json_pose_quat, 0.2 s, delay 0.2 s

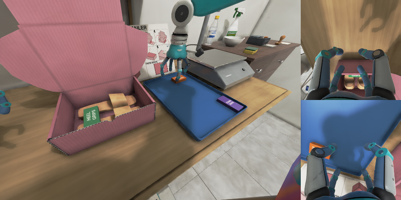R 483 -346 101, -1 0 -100, 36 93 0, 86, tips 0 -50 123, 50 0 123, 0 50 123, -50 0 123. L 435 213 146, -1 0 -100, 73 68 -1, 52, tips 0 33 123, 33 0 123, 0 -33 123, -33 0 123. Base. Head -29 41. Camera 150 -40 319, 66 -36 -66, -48 -88 0
{"right": {"position": [0.483, -0.346, 0.101], "rotation": [0.006, -0.183, -0.983, 0.001], "gripper": 0.086, "thumb": [0.000, -0.050, 0.123], "index": [0.050, 0.000, 0.123], "middle": [0.000, 0.050, 0.123], "ring": [-0.050, 0.000, 0.123]}, "left": {"position": [0.435, 0.213, 0.146], "rotation": [0.003, -0.398, -0.918, 0.002], "gripper": 0.052, "thumb": [0.000, 0.033, 0.123], "index": [0.033, 0.000, 0.123], "middle": [0.000, -0.033, 0.123], "ring": [-0.033, 0.000, 0.123]}, "base": [0.000, 0.000, 0.000], "head": [-0.497, 0.720]}

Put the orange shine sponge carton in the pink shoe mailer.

{"right": {"position": [0.530, -0.427, 0.066], "rotation": [0.003, -0.309, -0.951, 0.001], "index": [0.051, 0.000, 0.123], "middle": [0.000, 0.049, 0.123]}, "left": {"middle": [0.000, -0.032, 0.122]}, "head": [-0.496, 0.720]}
